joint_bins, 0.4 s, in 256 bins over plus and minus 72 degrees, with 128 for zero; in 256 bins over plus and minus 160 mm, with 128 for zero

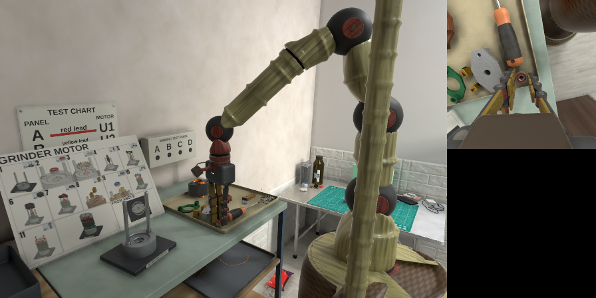R joints -38 2 12 120 0 47 133, 367 265 38, 0 -1 -100, -100 7 0, 24. Torso joints 59. Camera -244 781 440, 74 -64 -22, -65 -76 0

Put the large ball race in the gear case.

128 126 126 127 128 133 128 36 128
